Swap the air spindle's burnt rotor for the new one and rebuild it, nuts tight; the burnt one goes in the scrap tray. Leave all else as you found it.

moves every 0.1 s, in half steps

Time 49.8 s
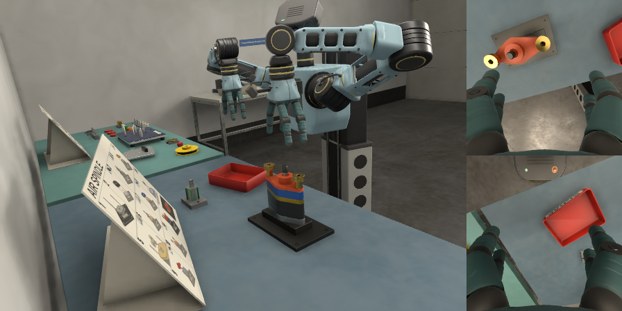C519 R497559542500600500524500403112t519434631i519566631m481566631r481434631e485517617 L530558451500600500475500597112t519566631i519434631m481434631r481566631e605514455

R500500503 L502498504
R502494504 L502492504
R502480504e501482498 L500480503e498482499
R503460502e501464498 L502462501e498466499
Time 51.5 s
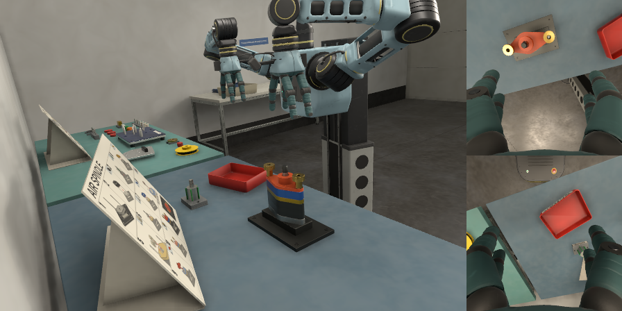C519 R498543537501600499528499404112t519434631i519566631m481566631r481434631e485502612 L534542447500600500472500596112t519566631i519434631m481434631r481566631e609499453

B496535544
B495543554
B494549561
B494552565
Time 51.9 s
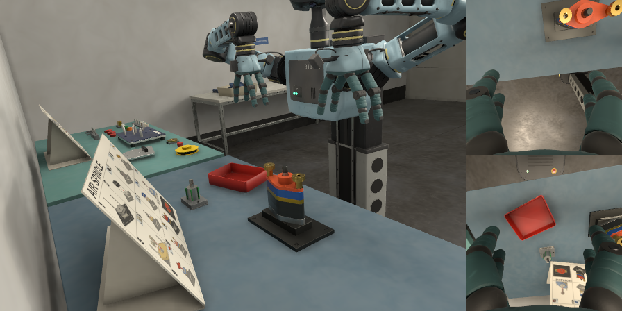C519 R514543504500600500544500410112t519434631i519566631m481566631r481434631e486502580 L565543422500600500456500590112t519566631i519434631m481434631r481566631e634499443

B493552565
B494550562
B495546557
B496538548
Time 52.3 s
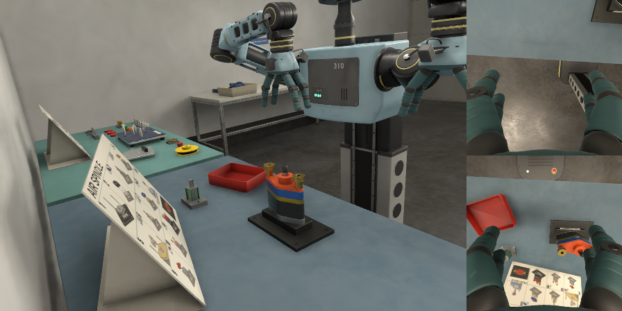C519 R536543473500600500560500420112t519434631i519566631m481566631r481434631e495502542 L601543402500600500440500580112t519566631i519434631m481434631r481566631e666499435

B497529536
R496500509 L496496509 B498519523
B499508510
hold
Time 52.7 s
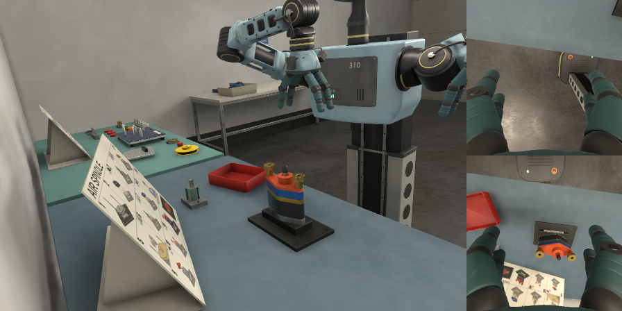C519 R544543464500600500564500423112t519434631i519566631m481566631r481434631e500502527 L614543397500600500436499576112t519566631i519434631m481434631r481566631e679499434

hold
hold
hold
hold
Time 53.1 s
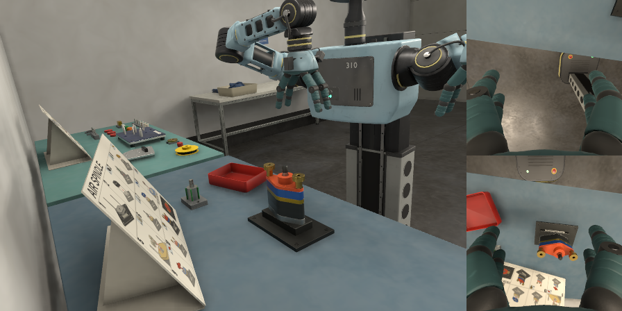C519 R544543465500600500564500423112t519434631i519566631m481566631r481434631e501502527 L613543397500600500436500577112t519566631i519434631m481434631r481566631e679499434

hold
hold
hold
L499500502
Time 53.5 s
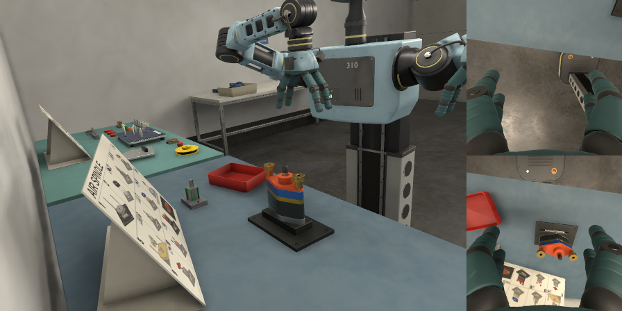C519 R543543465500600500564500423112t519434631i519566631m481566631r481434631e501502527 L613543398500600500436500577112t519566631i519434631m481434631r481566631e679499434

L500506497502506504500
L497516488504514511500e504534481
L487530481510526517500e506564465
L473546473512540524500e498590446
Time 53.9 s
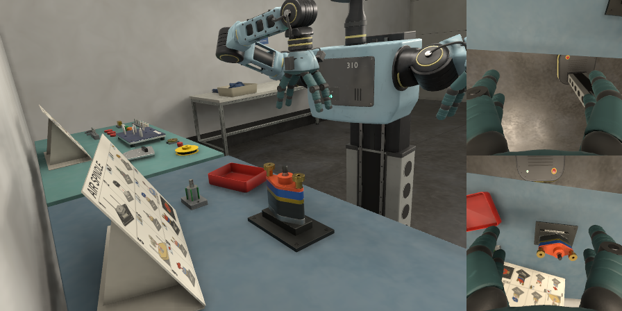C519 R544543465500600500564500423112t519434631i519566631m481566631r481434631e501502527 L612546395493600504444493582112t519566631i519434631m481434631r481566631e680504432

L450562470514556528500e481606431
L420572473513572529500e454614417
L389576483509588529500e427610407
Re502500497 L361572497501600523500e394598407
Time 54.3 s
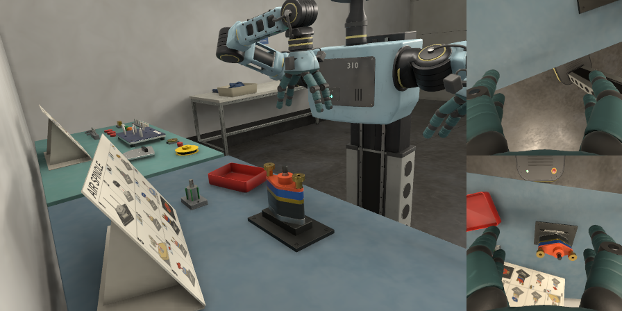C519 R544543465500600500564500423112t519434631i519566631m481566631r481434631e501502527 L598558390482597518485479597112t519566631i519434631m481434631r481566631e674522419

L340560511491608518500e368574410
L331542524480614510500e348540420
L336524531473612503500e340508437
Re502500497 L352506532465606497500e348480457
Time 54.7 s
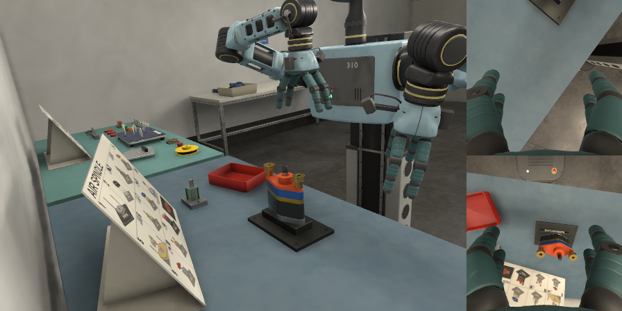C519 R544544465500600500564500423112t519434631i519566631m481566631r481434631e501502527 L574565392487597520540486591112t519566631i519434631m481434631r481566631e651532405

Re502500497 L376492530463592493500e365464475
L402486525464576491500e387458489
L431484516470556493500e418464497
L457486511479534495500e447472501
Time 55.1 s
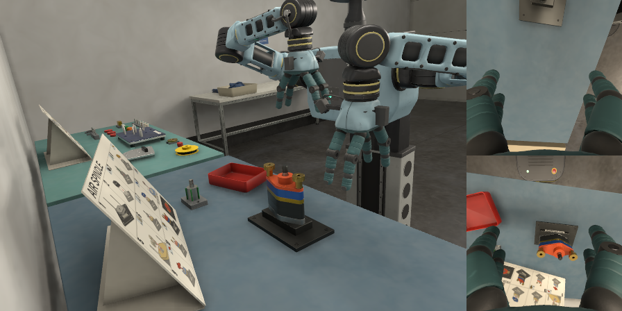C519 R543543465500600500564500423112t519434631i519566631m481566631r481434631e501502527 L556564396499600505577498563112t519566631i519434631m481434631r481566631e631526402

hold
hold
L500498503499502502500
hold
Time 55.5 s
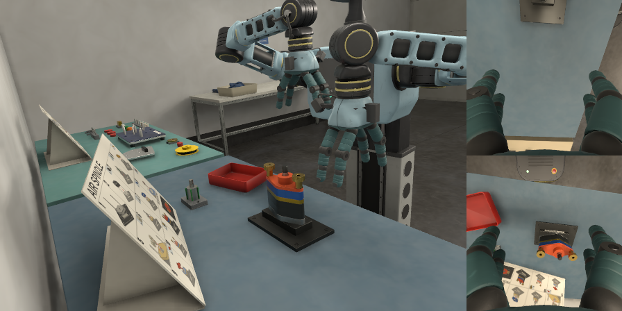C519 R544543465500600500564500423112t519434631i519566631m481566631r481434631e501501527 L553563396500600500582500558112t519566631i519434631m481434631r481566631e628524402

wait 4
L501498506
hold
hold
hold
R492504507500516500500t500507500i500493500m500493500r500507500 L492498514498508499500t500493500i500507500m500507500r500493500
